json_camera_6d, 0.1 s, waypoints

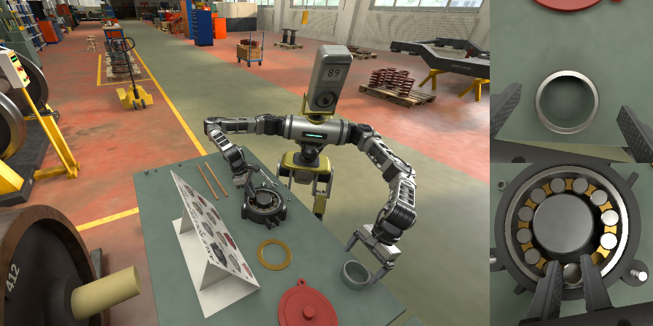R 34 134 999, 40 81 43, -28 56 -78, 21. L 370 323 726, -29 84 46, -34 -54 77, 103. Base. Camera 774, 0 -82 -58
{"right": {"position": [0.034, 0.134, 0.999], "rotation": [0.872, -0.196, -0.448, -0.277, 0.556, -0.783], "gripper": 0.021}, "left": {"position": [0.370, 0.323, 0.726], "rotation": [-0.894, -0.070, -0.443, -0.338, -0.542, 0.770], "gripper": 0.103}, "base": [0.000, 0.000, 0.000]}

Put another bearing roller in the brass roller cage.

{"right": {"position": [0.034, 0.147, 1.009], "rotation": [0.875, -0.202, -0.439, -0.270, 0.550, -0.790], "gripper": 0.018}, "left": {"position": [0.371, 0.323, 0.726], "rotation": [-0.897, -0.065, -0.436, -0.335, -0.543, 0.770], "gripper": 0.104}, "base": [0.000, -0.001, 0.000]}
